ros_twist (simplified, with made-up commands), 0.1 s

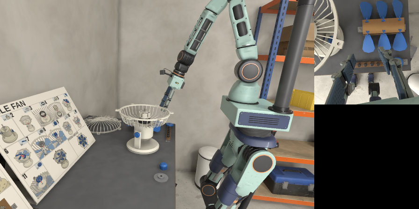R 410 -83 170, 33 -2 -94, 20 -98 9, 58. Base. Camera 369 941 449, 7 -96 -26, -99 -10 7

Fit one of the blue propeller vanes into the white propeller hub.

twist: {linear: {x: 0.030, y: -0.014, z: -0.095}, angular: {x: 0.00, y: -0.02, z: 0.03}}
gripper: {position: 0.058}
cmd_vel: {linear: {x: 0.000, y: 0.000}, angular: {z: 0.00}}
